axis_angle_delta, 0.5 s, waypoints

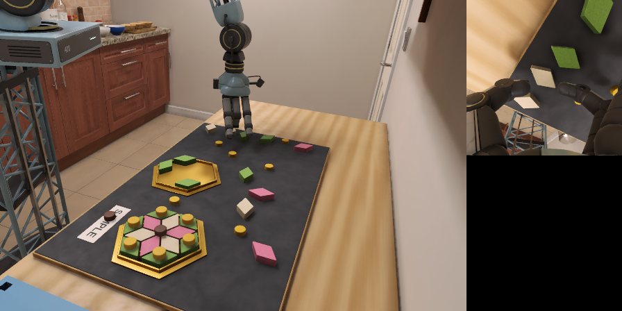R 647 26 53, 0 0 -100, 19 -98 0, 42, tips 0 -34 158, 30 124 157, 0 31 160, -30 122 159. Camera 610 -1038 478, 4 89 -46, 100 -2 5

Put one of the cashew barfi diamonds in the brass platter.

position: -0.2 -0.1 -2.4; rotation: -0.01 0.02 1.00 0.5; gripper: 3.7; thumb: 0.0 0.5 0.0; index: 0.0 0.0 0.0; middle: 0.0 -0.3 0.0; ring: 0.0 0.4 -0.4
